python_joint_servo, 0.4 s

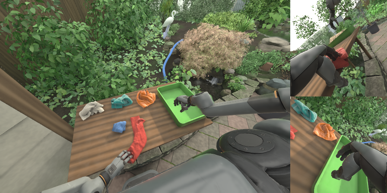R joints 45 108 -97 123 0 -18 100, 440 -399 174, 0 0 -100, 100 0 0, 45, tips 16 16 124, 26 77 125, 6 78 125, -15 78 121. L joints 26 57 -98 95 -112 -33 153, 274 52 -1, 28 -41 -87, -46 74 -50, 73, tips 17 -2 123, 28 -91 125, 6 -92 124, -16 -90 121. Torso joints 771. Base. Camera 125 -26 745, 64 -23 -73, -33 -94 0
right.servo_j([0.788, 1.890, -1.692, 2.148, 0.008, -0.318, 1.743])
right.gripper.move(0.045)
right.move_thumb(0.016, 0.016, 0.124)
right.move_index(0.026, 0.077, 0.125)
right.move_middle(0.006, 0.078, 0.125)
right.move_ring(-0.015, 0.078, 0.121)
left.servo_j([0.446, 0.996, -1.713, 1.663, -1.955, -0.576, 2.677])
left.gripper.move(0.073)
left.move_thumb(0.017, -0.002, 0.123)
left.move_index(0.028, -0.091, 0.125)
left.move_middle(0.006, -0.092, 0.124)
left.move_ring(-0.016, -0.090, 0.121)
torso.move(0.771)
base.move(0.000, 0.000, 0.000)

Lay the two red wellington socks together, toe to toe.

right.servo_j([0.788, 1.890, -1.692, 2.148, 0.006, -0.318, 1.744])
right.move_thumb(0.017, 0.017, 0.124)
right.move_ring(-0.015, 0.077, 0.121)
left.servo_j([0.532, 0.963, -1.779, 1.601, -2.084, -0.648, 2.838])
left.gripper.move(0.062)
left.move_thumb(0.017, -0.010, 0.124)
left.move_index(0.027, -0.083, 0.125)
left.move_middle(0.006, -0.087, 0.124)
left.move_ring(-0.016, -0.082, 0.121)
